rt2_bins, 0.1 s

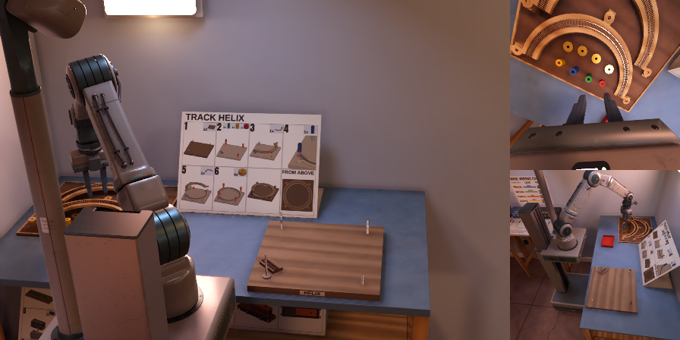R 514 344 137, 0 -1 -100, 56 -83 0, 32. Base. Camera -1141 -486 1039, 88 20 -44, 20 -98 -5

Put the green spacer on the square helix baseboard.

0 129 131 116 128 128 131 181 128 128 128
